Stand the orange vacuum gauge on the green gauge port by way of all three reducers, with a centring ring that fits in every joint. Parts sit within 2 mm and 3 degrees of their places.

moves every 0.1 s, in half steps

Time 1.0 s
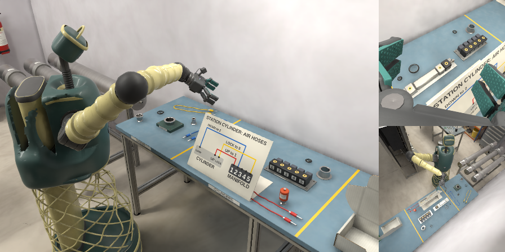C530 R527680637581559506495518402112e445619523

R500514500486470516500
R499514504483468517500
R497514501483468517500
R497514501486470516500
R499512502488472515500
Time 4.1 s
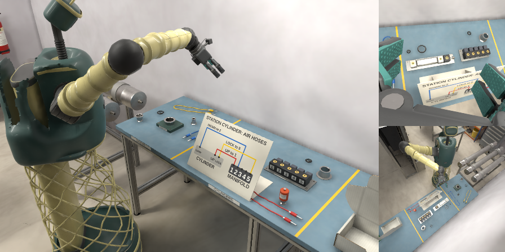C530 R527646637561577521532500405112e445589515

R499458502e498458499
R497462501e500462500
R499460502e501462498
R500462500e501460498
R500460500e500458500
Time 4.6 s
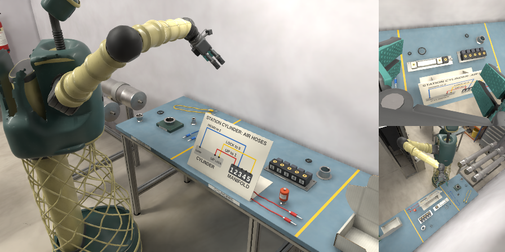C530 R527635637561577521532500405112e445578515

R499460502e500458500
R499458502e500458500
R499458502e500458500
R499456502e498458499
R499460502e500460500
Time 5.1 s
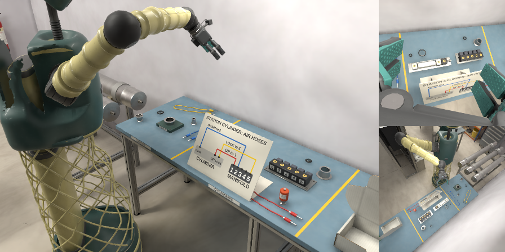C530 R527624638561577521532500405112e445566516

R500464500e501462498
R500470500e503464499
R500476500e503470499
R499486502e501482498
hold
